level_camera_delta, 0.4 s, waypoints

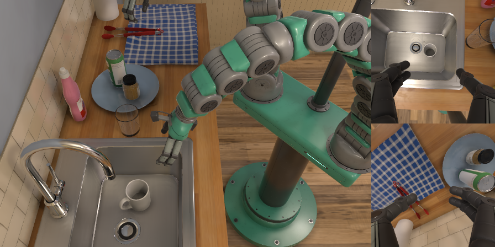R -179 709 1089, -1 100 -3, -47 -3 -88, 60, tips 0 -39 137, 12 38 139, -12 38 139. L -64 772 537, -41 91 0, -1 0 100, 92, tips 0 55 145, 12 -54 147, -12 -54 147. Camera 1847, 0 78 62, 100 0 0

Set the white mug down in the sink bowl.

R500500500t500499500i500500500m500500500 L504496500500500499501t500500500i500499500m500500500
